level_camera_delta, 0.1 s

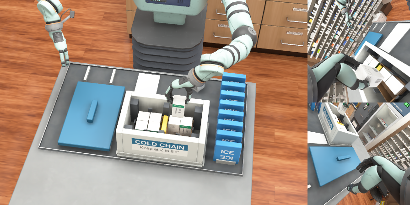R -338 1376 1381, 0 100 0, 28 0 -96, 48, tips 13 9 104, 18 69 105, 3 69 105. L 87 1350 1152, -4 99 -16, 98 1 -17, 37, tips 13 -13 105, 18 -62 105, 4 -62 106. Base. Camera 1579, 0 76 65, 100 0 0

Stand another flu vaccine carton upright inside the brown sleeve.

R500500500500500500501t500500500i500500500m500500500 L519522472499499499485t501486498i500508498m500505499 B500500500
